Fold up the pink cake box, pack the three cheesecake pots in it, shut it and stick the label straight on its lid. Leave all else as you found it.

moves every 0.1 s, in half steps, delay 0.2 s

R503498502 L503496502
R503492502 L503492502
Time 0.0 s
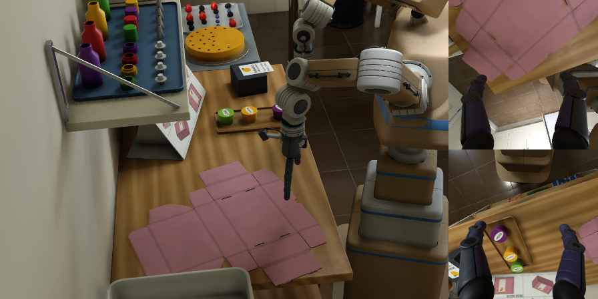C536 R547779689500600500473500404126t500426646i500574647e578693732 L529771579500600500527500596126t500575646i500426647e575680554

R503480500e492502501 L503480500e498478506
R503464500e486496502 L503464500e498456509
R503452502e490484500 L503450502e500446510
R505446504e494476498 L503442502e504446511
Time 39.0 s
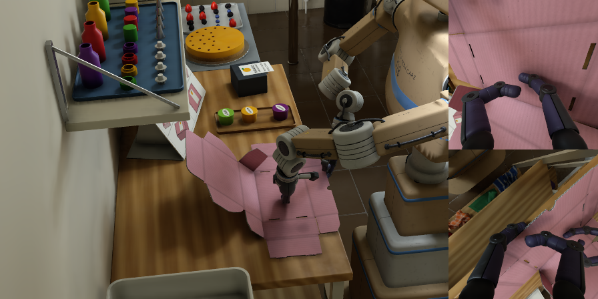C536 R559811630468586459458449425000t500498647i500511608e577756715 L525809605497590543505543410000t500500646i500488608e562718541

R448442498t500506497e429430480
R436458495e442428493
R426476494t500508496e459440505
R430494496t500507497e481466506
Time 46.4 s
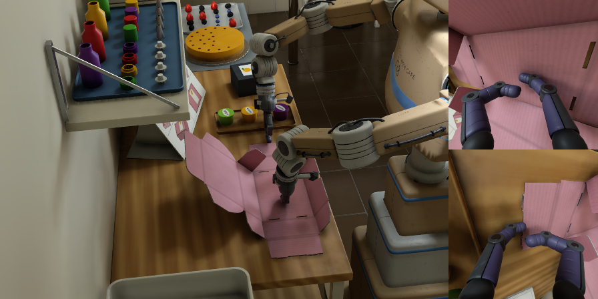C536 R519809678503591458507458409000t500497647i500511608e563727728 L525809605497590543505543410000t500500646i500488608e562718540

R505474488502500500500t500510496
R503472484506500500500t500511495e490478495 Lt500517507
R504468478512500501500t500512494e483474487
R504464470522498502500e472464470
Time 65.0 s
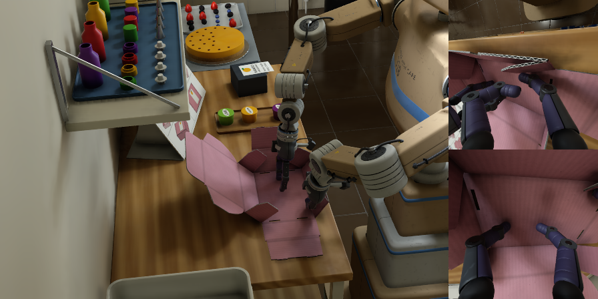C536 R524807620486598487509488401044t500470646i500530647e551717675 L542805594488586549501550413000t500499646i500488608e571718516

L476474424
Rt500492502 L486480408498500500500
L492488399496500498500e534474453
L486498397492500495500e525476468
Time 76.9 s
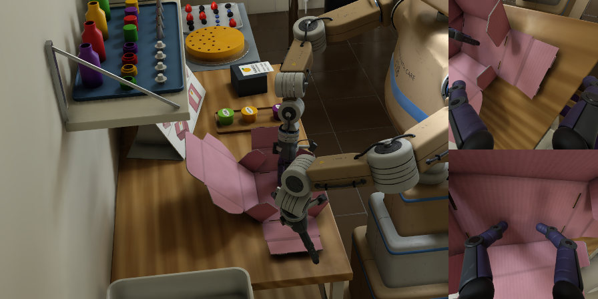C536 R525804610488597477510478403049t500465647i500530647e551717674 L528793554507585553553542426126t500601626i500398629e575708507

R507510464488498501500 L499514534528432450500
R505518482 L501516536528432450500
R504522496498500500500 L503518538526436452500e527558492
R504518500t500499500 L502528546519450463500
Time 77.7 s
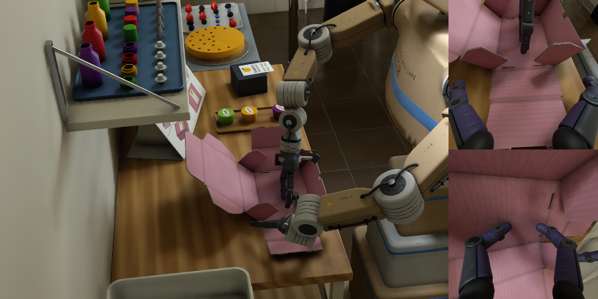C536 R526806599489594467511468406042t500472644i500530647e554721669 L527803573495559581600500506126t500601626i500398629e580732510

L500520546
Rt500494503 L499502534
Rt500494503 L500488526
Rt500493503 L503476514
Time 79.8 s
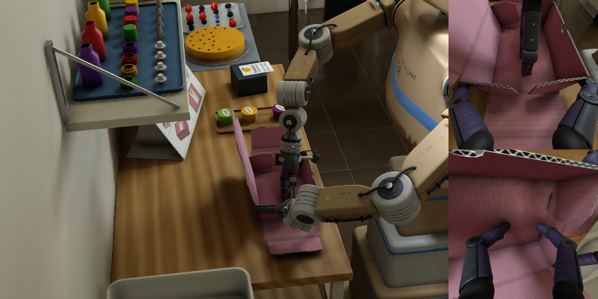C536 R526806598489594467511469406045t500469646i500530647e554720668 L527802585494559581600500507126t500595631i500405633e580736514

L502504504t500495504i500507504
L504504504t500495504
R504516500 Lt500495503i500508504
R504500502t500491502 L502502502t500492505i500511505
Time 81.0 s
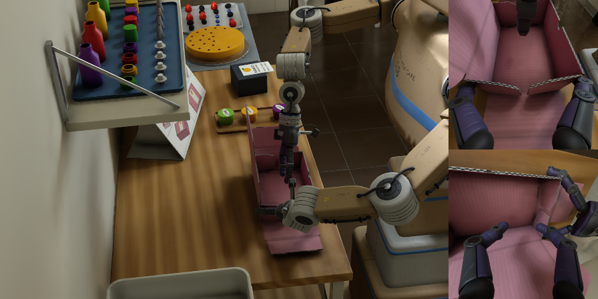C536 R526786605489592462512463408047t500467646i500530647e549710682 L527803586495559581600500507126t500587637i500415638e579736514

R497470606482496499500e527498633
R497470610482496501500 Lt500496503i500507504
R495472610482496501500
R493482610480496500500 Lt500495503
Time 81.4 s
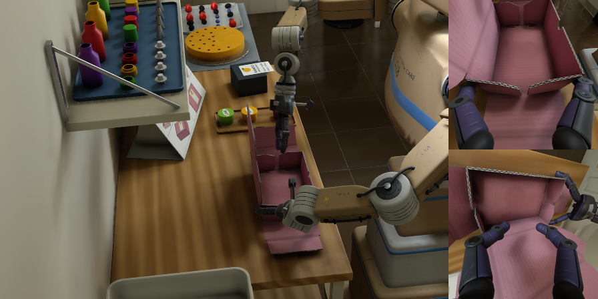C536 R525777627489586450514452414046t500468646i500530647e551709712 L527803586495559581600500507126t500587637i500416639e580736514

R491492610480494500500 Lt500494503i500508504
R489502611478494502500 Li500509504
R487514607478496502500
R488528599480496504500
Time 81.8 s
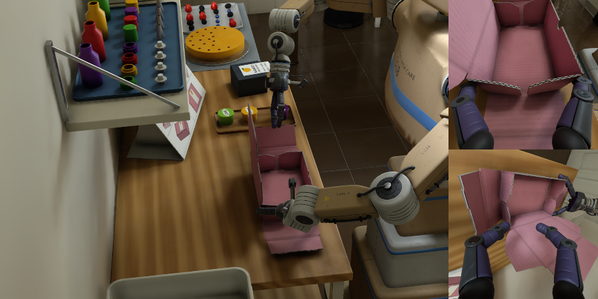C536 R523773650490578438517440422046t500468646i500530647e564710737 L527803586494559581600500507126t500586638i500416640e580736514

R489544589480496504500
R494566552486498503500
R499582518492498503500
R502570498e488532481
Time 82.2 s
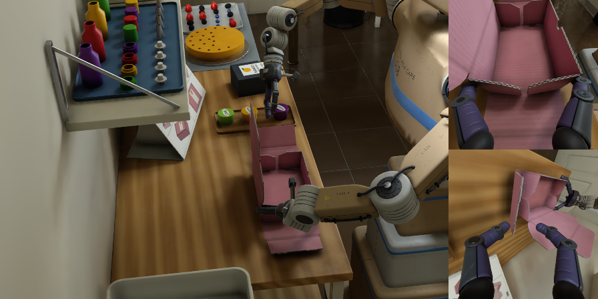C536 R520779672490566426521428433046t500468646i500530647e576714748 L527803586494559581600500507126t500585639i500418640e580736514

R502548496498500502500e491518485
R502522496e493512489
hold
hold
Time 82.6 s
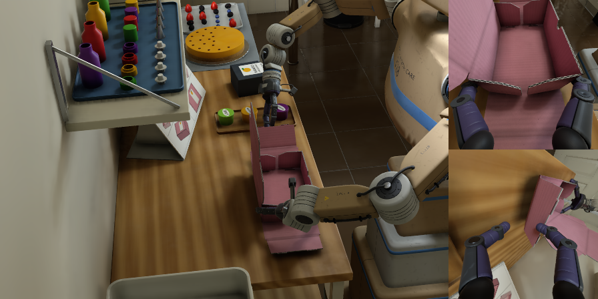C536 R519794674490562422523426437046t500468646i500530647e575721745 L527803586495559581600500507126t500585639i500418640e580736514

hold
R503500484
R505500466
R506490446
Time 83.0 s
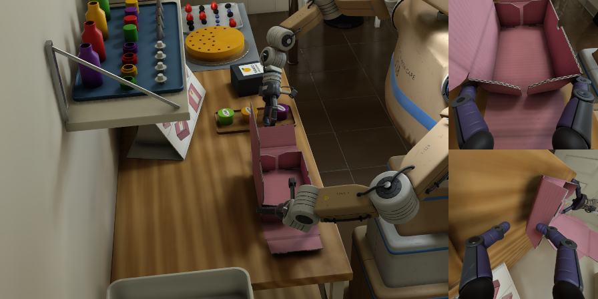C536 R519795674490562422523426437046t500468646i500530647e575722745 L527803586495559581600500507126t500585639i500418640e579736514

R508480432
R508472426
R508466426502500502500
R508472424506502504500
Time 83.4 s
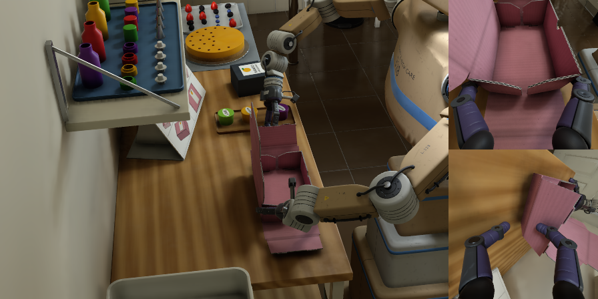C536 R520793663490562423523426437046t500468646i500530647e572723742 L527803586495559581600500507126t500585639i500418641e579736514

R508486426509504509500i500501500
R507498438515506513500
R506504454521508518500i500502500e474494472
R507506468525510518500e474494470 Li500507503
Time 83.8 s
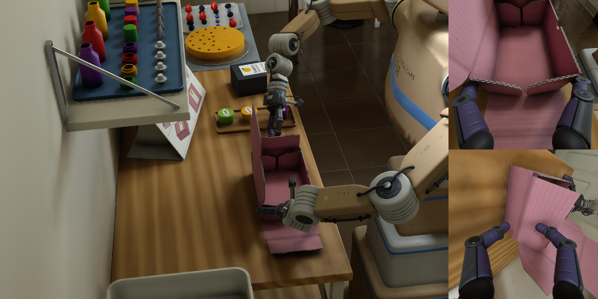C536 R521789647487565425525429434045t500468646i500529646e568724737 L527803586495559581600500507126t500585639i500419641e579736514

R506508472527510518500i500502500
R504512476529512518500
R501516482529514516500i500503501
R499518484529514514500
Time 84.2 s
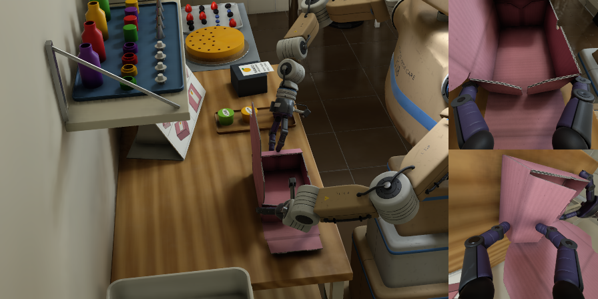C536 R522791639473574439528446421045t500468646i500530646e563723731 L527803586494559581600500507126t500585639i500419641e579736514

R497520486529514514500
R495520490531516515500
R495520492531518515500t500503500i500496500
R493522493529518512500t500506499i500490498
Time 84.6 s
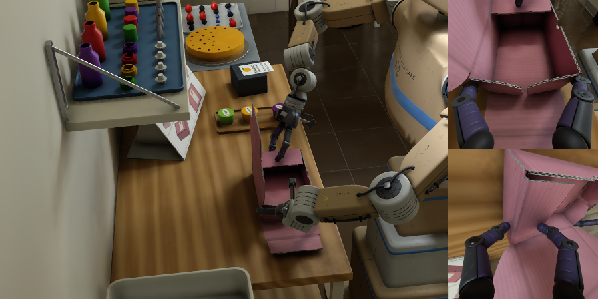C536 R521795636458581458525466409048t500468646i500533647e557724719 L527803586494559581600500507126t500585639i500419641e579736514

R492522495529518510500t500506499
R492520495527518508500t500507499
R495518494523516508500t500507499i500494499
R498512496516512505500t500505499i500498500
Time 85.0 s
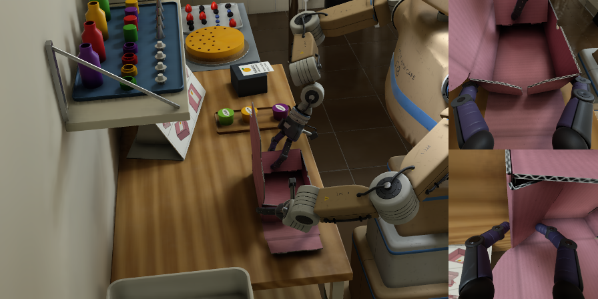C536 R518799635446583482515488402042t500470646i500528646e552726700 L527803586494559581600500507126t500585639i500419641e579736514

Rt500504500i500501501
R504502502t500503500i500502501
Rt500502500i500503501
hold
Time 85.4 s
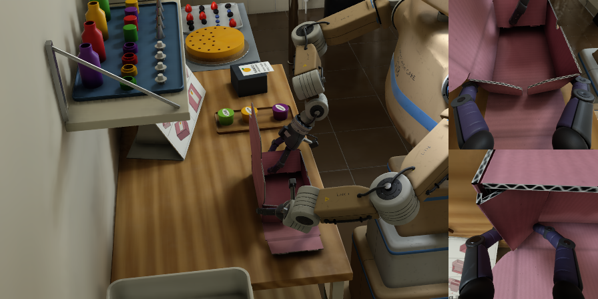C536 R517801634442581496508500400038t500471646i500525645e552728688 L527803585494559581600500507126t500585639i500419641e580736514

R504502502500500498500i500502500
Rt500502499
R504506504504504498500t500509498i500492499e497492484
R503514508512508497500t500517495i500480494e499488458
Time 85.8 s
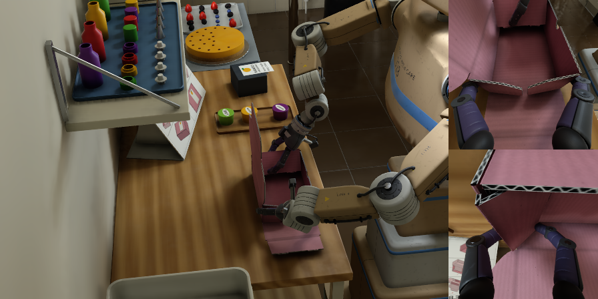C536 R517802634442581496508500400042t500470646i500528646e552728688 L527803585494559581600500507126t500585639i500419641e580736514

R501518510518512496500t500516495i500479494e503488442
R503520510520514496500t500517495i500481494e507490434
R503516510514510495500t500517495i500485496e508490447
R503510510508506497500t500517495i500486496e502490474
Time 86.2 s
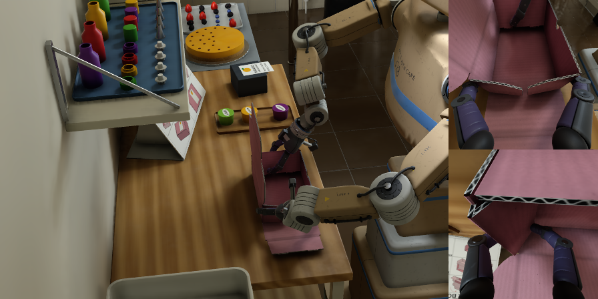C536 R517804636443582505503508400024t500477644i500518644e552726681 L527803585494559581600500507126t500585639i500419641e580736514

R505506508t500517494i500485495e501494490
Rt500517494i500483494e500496494
R503504506t500517494i500480493
R503504506i500479492e498492498
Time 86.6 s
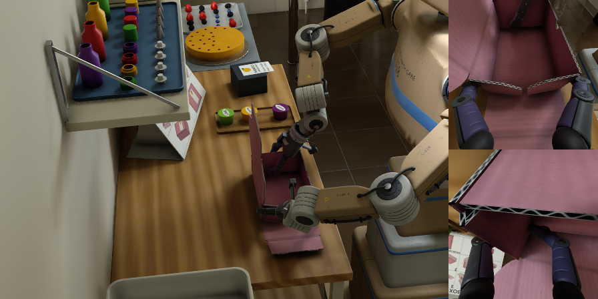C536 R517806637444582513498515401015t500483643i500515643e553723674 L527803585494559581600500507126t500584639i500419641e579736514

R503504506t500518492i500477490e498490496
R503504506t500519492i500475489e498490496
Rt500520491i500474487e498492496
R503504506i500473487
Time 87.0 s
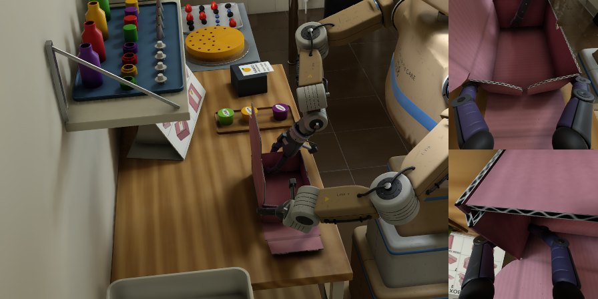C536 R517806638444582513498515401012t500485643i500514644e552721673 L527803585494559581600500507126t500584639i500419641e579736514

R503504506t500520490i500472485e500498498
Rt500520490i500471484e500496498
Rt500521489i500469483
hold
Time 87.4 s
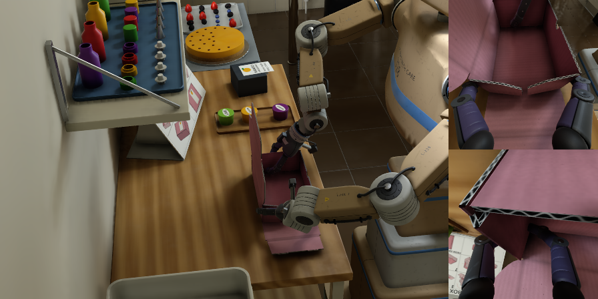C536 R517806638444582513498515401010t500487643i500514644e552719673 L527803585494559581600500507126t500584639i500419641e580736514

Rt500522489i500467482
Rt500523488i500467481
hold
hold
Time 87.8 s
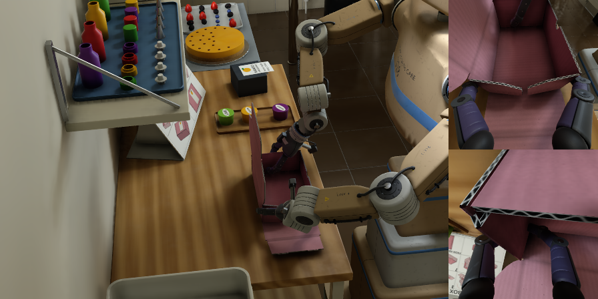C536 R517806638444582513498515401008t500488643i500513644e552719673 L527803585494559581600500507126t500584639i500419641e580736514

hold
hold
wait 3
L504500504
R504504504e502500498 Le493492507
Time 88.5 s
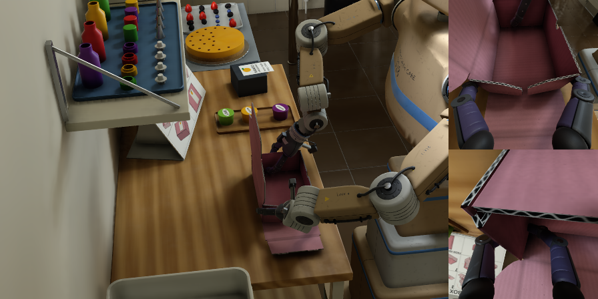C536 R517806638445582513498515401008t500488643i500513644e552719673 L527803585494559581600500507126t500584639i500419641e580736514

R504506504e504498498 Li500507504e493486513
Ri500466480e506494497 Le492482521
Re508492497 Li500508504e492480525
Re510490495 Le489476531
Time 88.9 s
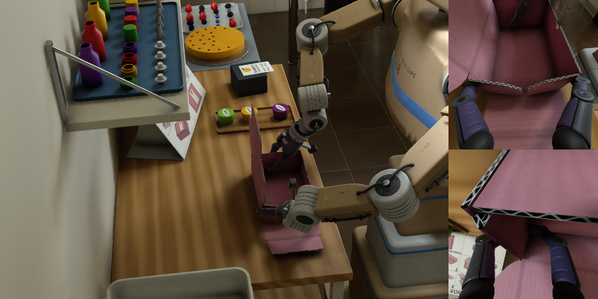C536 R517806638444582514498515401007t500489643i500513644e552718672 L527803585494559581600500507126t500584639i500419641e579735515

Re510490495 Lt500498502i500506503e489476533
R506504502e510490495 Lt500498501i500505502e489476533
Re508492497 L504498504t500499501i500504502e489480531
Re508492497 Lt500499500i500502501e492484529
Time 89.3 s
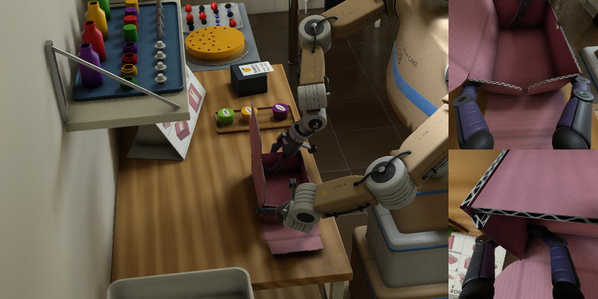C536 R517806638444582514498515401007t500489643i500512644e554715671 L527803585494558581600500507126t500585639i500419641e578730520

R504502502 Lt500501500i500501501
Li500499500
hold
Lt500498502
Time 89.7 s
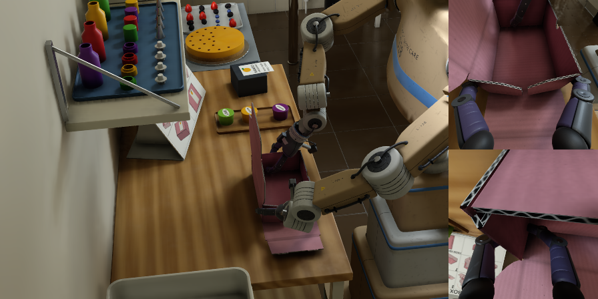C536 R517806638444582514498515401007t500489643i500512644e556713670 L527803586494559581600500507126t500586639i500417641e577726524

hold
Lt500498501
Rt500520489i500469481
R506504504495498510500t500515494i500476488
R508506505490496521500t500510497i500484493
R510506505490494527500t500506498i500489495
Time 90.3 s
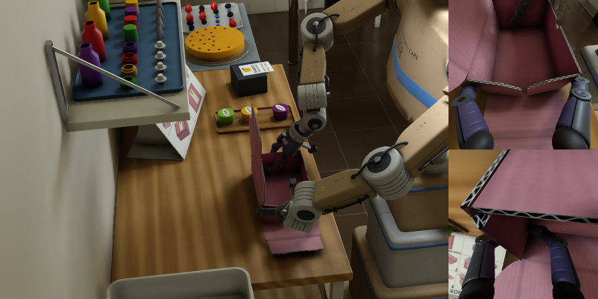C536 R517806638444582513498515401007t500489643i500512644e556713670 L527803586495559581600500507126t500585640i500416640e577727524

R509508507487492531500t500504498i500493497e508528523 Lt500499500
R507510507490492529500t500503499i500495499e508526519
R507512507492494523500t500503499i500497499
R505514506495496514500t500502500i500498500 Li500501501
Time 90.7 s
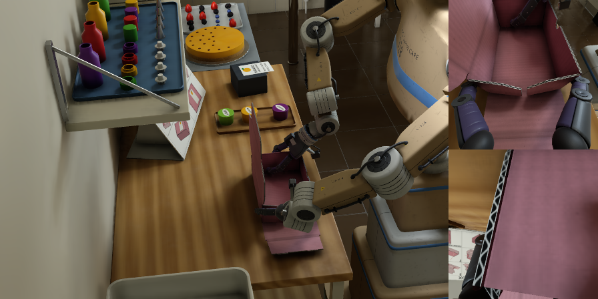C536 R517807638427568503501506400009t500487644i500512644e556717674 L527803586494559581600500507126t500585639i500416640e577726525

R503514506498498506500t500502500i500499500
Rt500502499i500498499e504510502
R503514508t500504499i500497499
R503512508 L502496502
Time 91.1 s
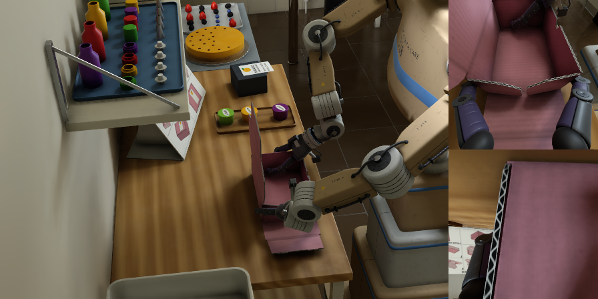C536 R517807638422563500503504400011t500485645i500512645e557719675 L527803586494559581600500507126t500585639i500415640e577726525

hold
Ri500498500
Rt500503499
R503510506498498506500
